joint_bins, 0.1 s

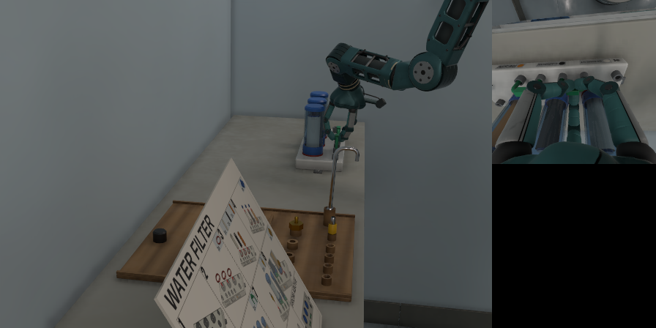R joints 20 13 84 -37 -89 -89, 437 -197 73, 14 0 -99, 34 94 5, 6, tips 0 -7 147, 7 4 149, -17 10 151. Torso joints 818. Base. Camera -17 1489 554, 38 -87 -31, -91 -41 1

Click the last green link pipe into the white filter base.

128 128 129 128 127 127 12 128 128 128 129 129 128 127 128 128 128 128 128 128
